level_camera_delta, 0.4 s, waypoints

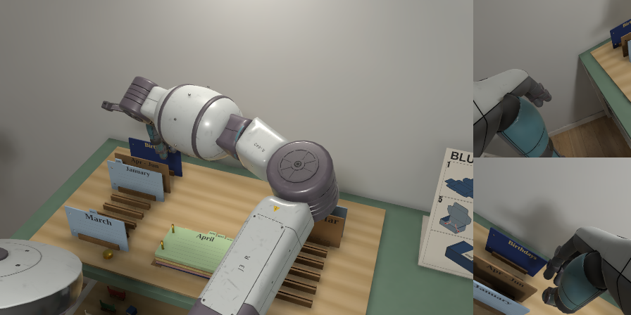R -184 809 1101, 1 100 0, 36 -1 93, 14, tips 21 41 153, 33 75 154, 9 75 155. L -709 742 991, 0 100 0, -21 0 -98, 119, tips 21 13 152, 30 -130 154, 6 -130 154. Base. Camera 985, 0 61 80, 100 -1 0

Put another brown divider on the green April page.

R472524514509499498500t500499500i500501500m500501500 L500500500500500500500 B500500500
